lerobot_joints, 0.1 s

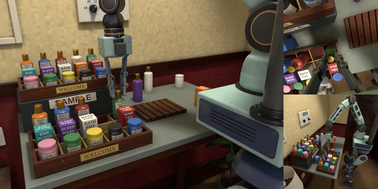R joints -11 29 26 112 -19 43 49, 407 241 937, 0 -1 -100, 0 -100 1, 26. Torso joints 377. Base. Camera -311 536 1192, 83 -45 -33, -48 -88 -2
{"j1.pos": -11.2, "j2.pos": 29.1, "j3.pos": 26.4, "j4.pos": 112.1, "j5.pos": -18.9, "j6.pos": 43.2, "j7.pos": 48.9, "grip.pos": 19, "t1.pos": 377.1, "forward.pos": 0.0, "left.pos": 0.0, "turn_left.pos": 0.0}

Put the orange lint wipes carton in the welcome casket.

{"j1.pos": -9.3, "j2.pos": 27.6, "j3.pos": 28.7, "j4.pos": 111.6, "j5.pos": -18.6, "j6.pos": 45.5, "j7.pos": 48.7, "grip.pos": 19, "t1.pos": 377.5, "forward.pos": -0.1, "left.pos": -0.1, "turn_left.pos": 0.0}
